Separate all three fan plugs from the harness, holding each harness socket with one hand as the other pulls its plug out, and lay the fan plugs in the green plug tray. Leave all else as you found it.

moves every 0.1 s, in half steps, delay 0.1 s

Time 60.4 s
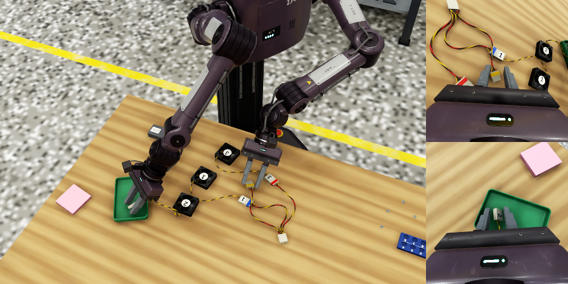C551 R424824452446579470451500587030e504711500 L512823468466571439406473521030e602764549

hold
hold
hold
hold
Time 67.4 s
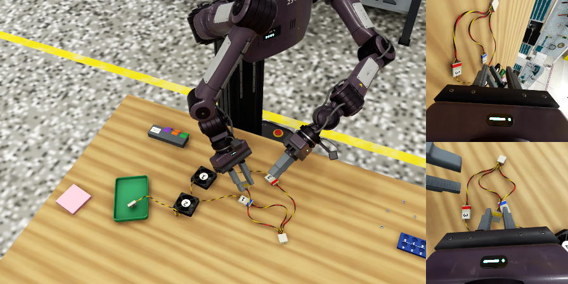C551 R509818461543577452425500434025e515701513 L528803463431551449472416455040e615780561

R462498443498468500500
R462500445498468500500
R464506448500470500500
R475520466500480500500
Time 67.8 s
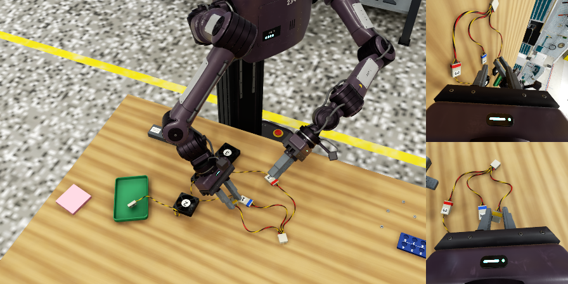C551 R500818448553577464445500417025e502708501 L528803462431551449471416455040e615780561

R489530485498492500500
R500528498e483524485
R502520502500500500510
R500510504500500500500
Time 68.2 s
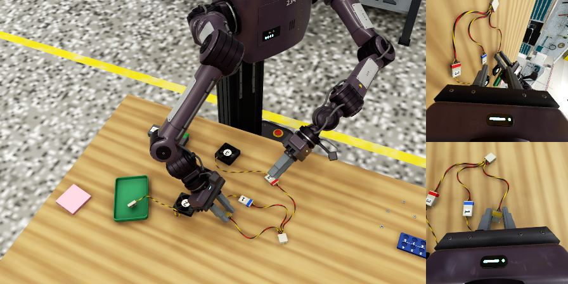C551 R497824443557577470453500412025e495716496 L528803462431551449471416455040e615780561

hold
hold
hold
hold
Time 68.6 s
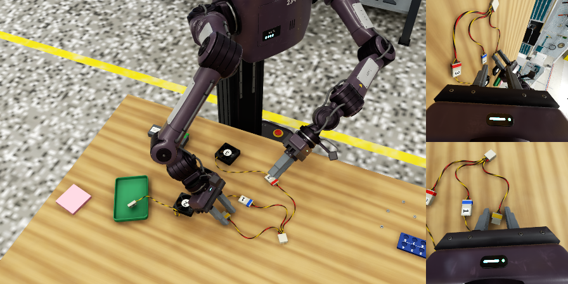C551 R497826443557577470453500412035e495717496 L528803462431551449472416455040e615780561

R500494504
R496480506
R495466510
R506466534500504500500
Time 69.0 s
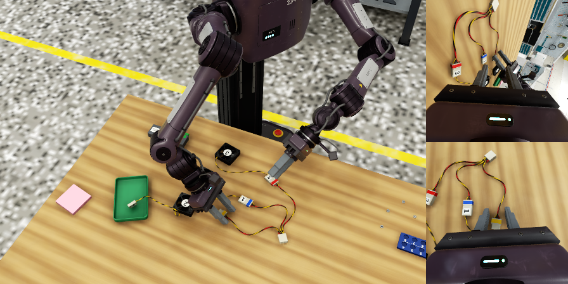C551 R497824443557577470453500412035e495715496 L528803462431551449471416455040e615780561

R520472557500508500500
R531486566500510500500
R533498564500510500500
R524504548500508500500
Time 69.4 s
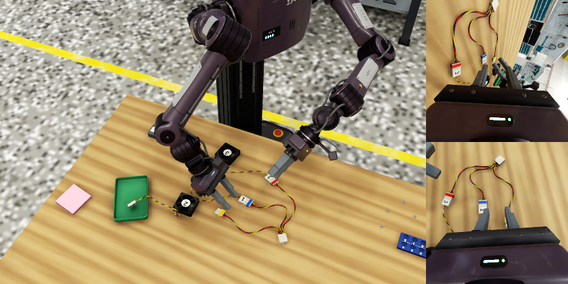C551 R500818453555577467448500414035e501708501 L528803463431551449472415455040e615780561

R514502529
R507500514500502500500
hold
hold
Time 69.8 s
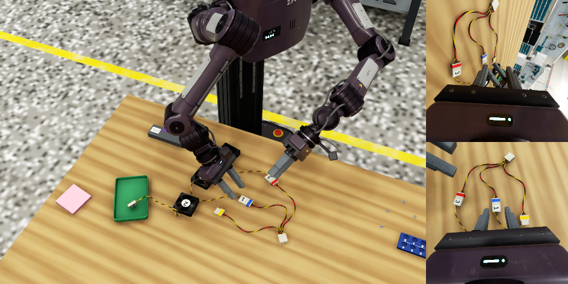C551 R504819460553577464445500417035e506707504 L528803462431551449471416455040e615780561

hold
R508506499
R514514497
R516520495
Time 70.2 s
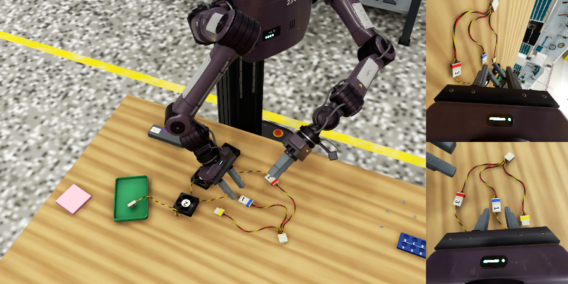C551 R504820460553577464445500417035e506707504 L528803463431551449471416455040e615780561

R516522495
R510518497
R506512500
R502506502
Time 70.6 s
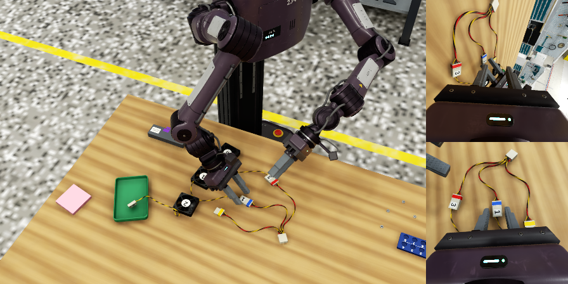C551 R507825458554577465445500417035e507710502 L528803462431551449472416455040e615780561

R500502504
hold
hold
R500498502500500500465
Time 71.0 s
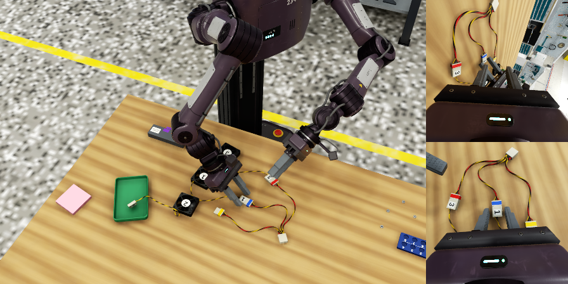C551 R508826458553577464445500417035e507711502 L528803462431551449471416455040e615780561

hold
hold
hold
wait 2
R500494504
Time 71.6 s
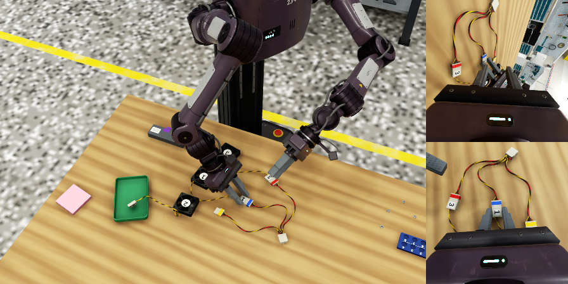C551 R508826458554577465445500417023e507711502 L528803462431551449471416455040e615780561

R500480504506504498500
R498466504514506495500e491476511
R496466506521510490500
R497470508527514488500 L498500504
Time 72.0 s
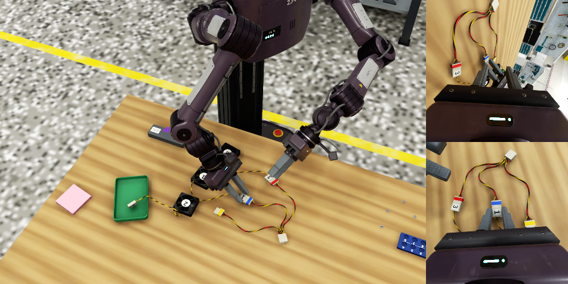C551 R507822458554577467443505418022e506708503 L528803462431551449472416455040e615780561

R497472508529516488500 L490504499
R497474508529516488500 L477510494
R497474508531516486500 L463518489500498502500
R497474508531516486500 L451524488
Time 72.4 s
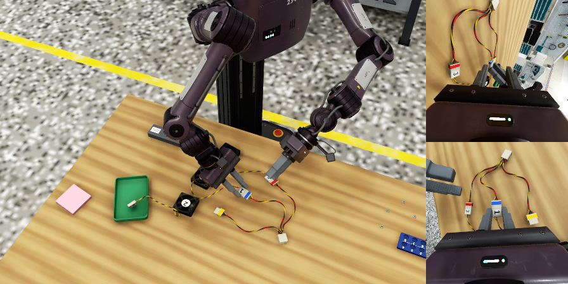C551 R506816460558578477435528429022e502704504 L525805462431551449471416455040e613780560

R497476508527516488500 L451524488
R498480506521512490500 L459518489
R500484506516508495500 L473512494
R500490506510504497500 L486508499
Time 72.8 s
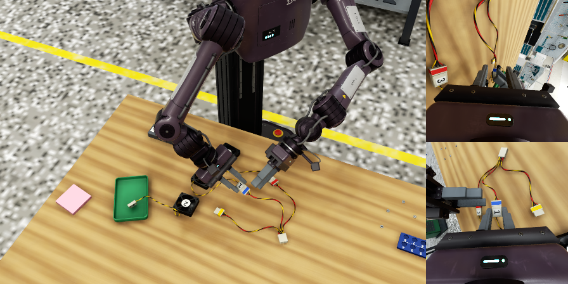C551 R506812461563576487432547445022e496703504 L515810458431550449473415454040e605781557

R500494504504502498500 L496502500
hold
hold
hold
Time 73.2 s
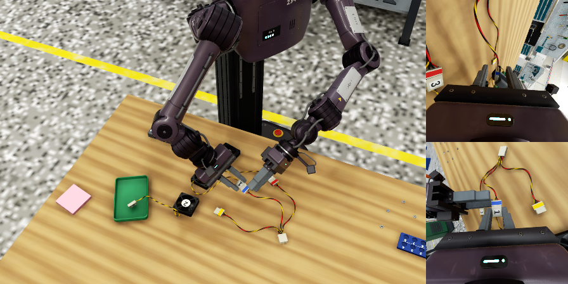C551 R506811461565576489431551449022e495702504 L513812457431550448473415454040e603781556

hold
L490500501500500498500
L480504497
L478506496498500498500
L486508495498500498500
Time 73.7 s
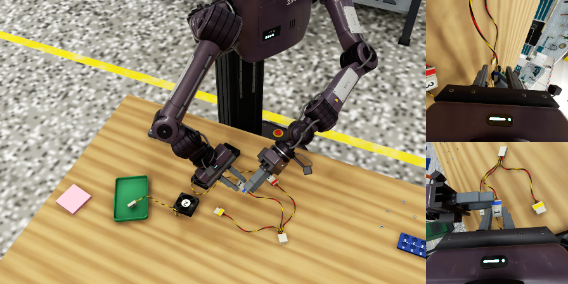C551 R505811461565576489431551448022e495702504 L510812456431551448472416454040e600781555

L492504499
hold
L500498504
L500498504500500500460
hold
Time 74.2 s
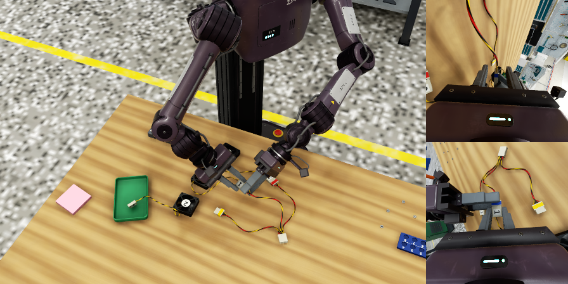C551 R506811461565576489431551448022e495702504 L508813456431551448471416455040e598781555

hold
hold
hold
hold
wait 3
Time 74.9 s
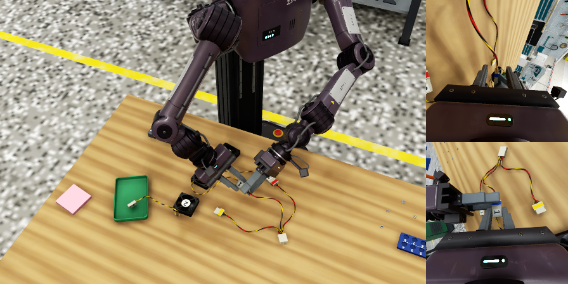C551 R505811461565576489431551448022e495702504 L508813456431551448471416455038e598780554

hold
hold
hold
R500498506
R493496513
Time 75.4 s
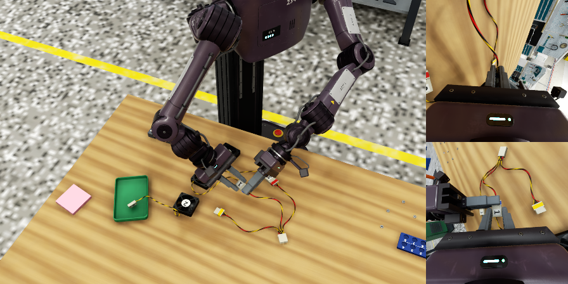C551 R505811461565576489431551448022e495702504 L508813456432551448471416455007e598781554

R488494521
R482494525e476490506
R478494530e465482511
R475494536e475486508
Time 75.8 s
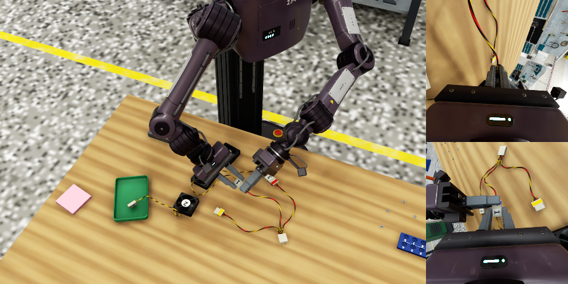C551 R504810463565575487431551448022e493701505 L506813457430551450471415455007e598781554

R471492538504502502500
R466486527500512502500
R457486521496522504500
R452490506496530506500 L500500504498504494500
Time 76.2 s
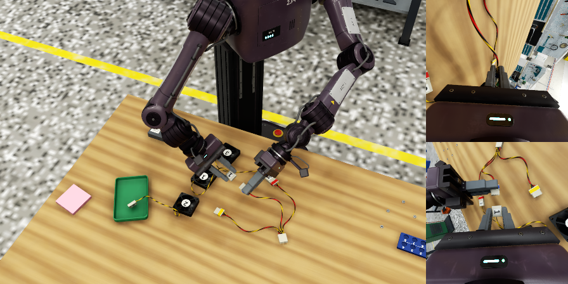C551 R497808469564576485429551452022e489697507 L508813456431551448471416455007e598781554

R449494490496534506500 L502500504495508490500
R448496480495536508500 L502502504493510486500
R448498478495536508500 L502504504491512481500
R450496480497536508500 L504504506490516477500
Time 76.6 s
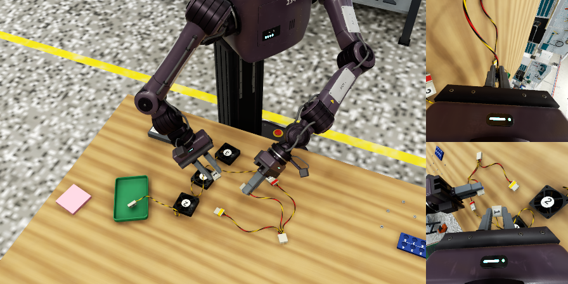C551 R486807467554578468416545470022e489694510 L508814456432554450463416459007e598778553

R448496480496536506500 L504504506488518475500
R448496480495536508500e514504499 L504506506488520473500
R449498482495536508500 L504506504488520473500
R449498484497536508500 L506506504486518473500
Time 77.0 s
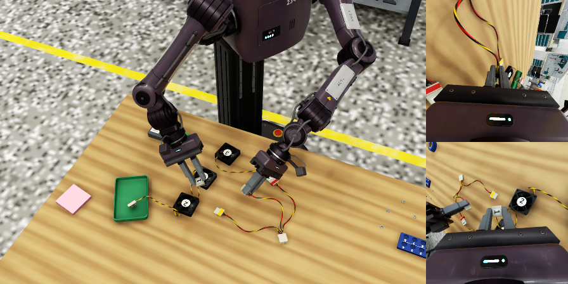C551 R475807462539579453409540493022e490693511 L509815456437562454443422473007e596771550

R447498486497536508500 L504504504484518473500
R447500488497536508500 L504504504482518473500
R447500490499536508500 L504504504482518473500
R449502492499534508500 L504504504480516475500
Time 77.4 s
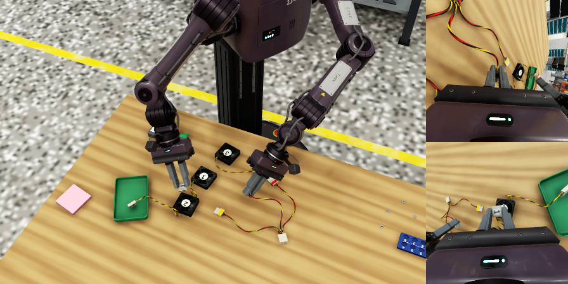C551 R463807458519580443408535517022e494693512 L510817456444569454425434491007e594765548

R447502494499534508500 L504504502478516476500
R448504498499536508500 L504504502476514478500
R448504502501536508500e522508498 L504502502476514478500
R448504504501536510500e522510496 L506502500474514480500
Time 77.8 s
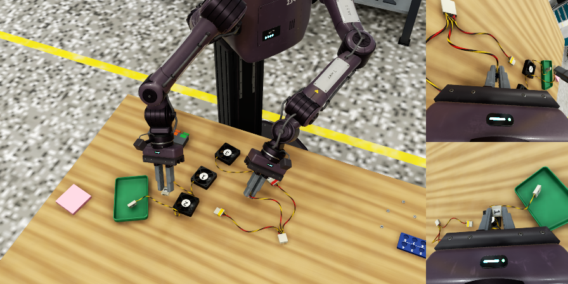C551 R451808456499580440414530541022e498695511 L511818456452571449414449510007e595762547

R448504506501536510500 L504502500472514480500
R451508510501536508500 L504502500472514480500
R451510512503536508500 L504504500475512482500
R451510514503536508500 L502510502481510487500
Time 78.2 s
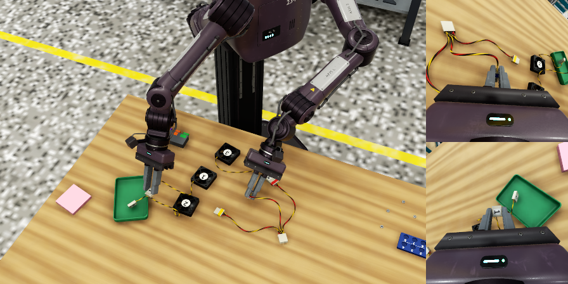C551 R439810457478580444427525564022e503697510 L511819455457567440410468528007e597760547

R449508516503536508500 L500514502487506493500
R451508516505536508500 L502510502
R453510517505536508500 L502506504498500500523
R453510517503534508500 L502502504500500500500
